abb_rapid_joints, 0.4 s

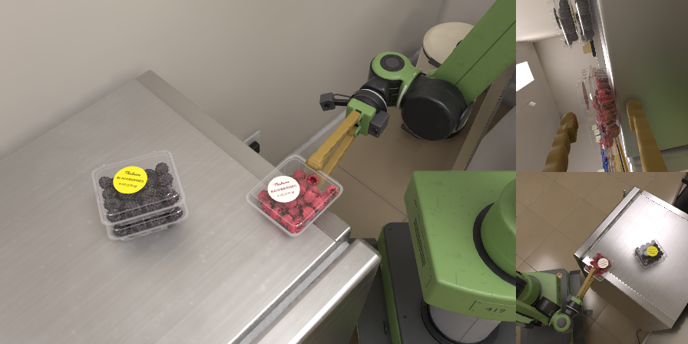R joints 128 13 163 86 93 -1, 8 -423 21, 82 -57 -5, -4 3 -100, 66. Torso joints 14. Camera 517 -509 715, -60 -1 -80, 0 100 -1
MoveAbsJ [128.0,13.4,162.8,86.4,92.9,-0.6], vmax, fine, tool0;
g_MoveTo 65.6;
Set_torso [13.9];

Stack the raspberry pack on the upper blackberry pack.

MoveAbsJ [128.0,13.6,163.0,86.4,92.9,-0.6], vmax, fine, tool0;
g_MoveTo 37.6;
